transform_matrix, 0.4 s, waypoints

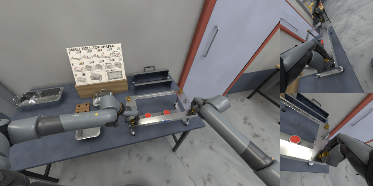R 591 -293 188, 1 1 -100, 100 1 1, 16, tips 15 29 123, 25 61 124, 6 62 124, -14 42 57. L 461 93 189, 0 1 -100, -53 85 1, 12, tips 26 -35 121, 25 -60 123, 6 -67 123, -14 -42 56. Base. Camera 127 10 777, 70 8 -71, 12 -99 0
right matrix: -0.011 1.000 0.014 0.591 1.000 0.011 0.010 -0.293 0.009 0.014 -1.000 0.188; gripper: 0.016; thumb: 0.015 0.029 0.123; index: 0.025 0.061 0.124; middle: 0.006 0.062 0.124; ring: -0.014 0.042 0.057
left matrix: -0.850 -0.527 -0.004 0.461 -0.527 0.850 0.013 0.093 -0.003 0.014 -1.000 0.189; gripper: 0.012; thumb: 0.026 -0.035 0.121; index: 0.025 -0.060 0.123; middle: 0.006 -0.067 0.123; ring: -0.014 -0.042 0.056
base: 0.000 0.000 0.000

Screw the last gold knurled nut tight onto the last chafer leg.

right matrix: -0.007 1.000 0.010 0.593 1.000 0.007 0.008 -0.294 0.008 0.010 -1.000 0.184; gripper: 0.001; thumb: 0.020 0.058 0.113; index: 0.024 0.050 0.120; middle: 0.006 0.049 0.119; ring: -0.013 0.042 0.057
left matrix: -0.332 -0.943 0.006 0.466 -0.943 0.332 0.014 0.091 -0.015 -0.001 -1.000 0.190; gripper: 0.019; thumb: 0.016 -0.027 0.124; index: 0.025 -0.066 0.124; middle: 0.006 -0.066 0.124; ring: -0.014 -0.040 0.066
base: 0.000 0.000 -0.001
